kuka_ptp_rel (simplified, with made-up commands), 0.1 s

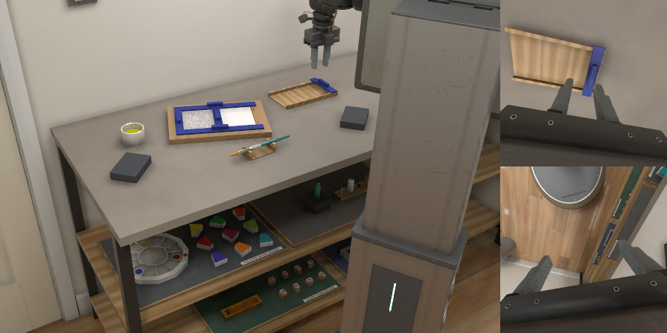R joints 101 -20 -125 113 -50 -5 -142, 314 42 945, 0 0 -100, 0 100 0, 110. L joints 87 10 129 53 56 19 78, 595 500 902, 0 1 -100, 85 -52 0, 35. Torso joints 848. Base. Camera -1079 -151 1661, 73 40 -55, 48 -88 0

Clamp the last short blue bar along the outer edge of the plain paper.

R: PTP_REL {A1 0.16, A2 0.05, A3 0.13, A4 0.07, A5 -0.03, A6 0.14, A7 0.03}
L: PTP_REL {A1 -0.79, A2 0.14, A3 -1.23, A4 -2.93, A5 1.73, A6 0.23, A7 2.85}
SET_torso({t1 -1.2})
